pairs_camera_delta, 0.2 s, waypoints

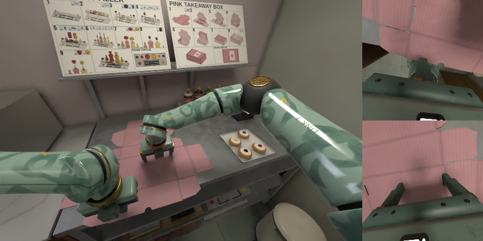R -99 153 524, -9 64 76, 95 -18 27, 100. L -165 248 343, -3 77 64, 96 -16 24, 0. Base. Head -18 35. Camera 443, 0 -82 -57

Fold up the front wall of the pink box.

R: position x=+2 y=+5 z=+4 rotation rx=-0.5 ry=-0.1 rz=-0.2 grip=+1 | L: position x=+44 y=+46 z=+0 rotation rx=-5.0 ry=+1.8 rz=-0.7 | base forward=+0 left=+0 turn_left=+0.0
